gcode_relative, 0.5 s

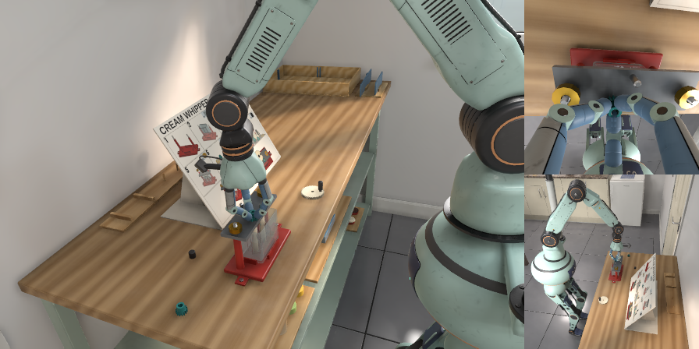R 423 74 947, -4 -11 -99, -42 -90 12, 7, tips 0 -9 145, 12 5 145, -9 8 146. Base. Camera 96 679 1421, 38 -79 -49, -91 -40 -7

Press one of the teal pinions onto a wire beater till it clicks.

G91 G1 X0.6 Y-0.2 Z-13.2 A0.0 B0.0 C0.0 S15.7
M100 (thumb) 1.0 0.8 -1.4
M100 (index) -0.9 -1.7 -1.4
M100 (middle) -1.1 0.0 0.6
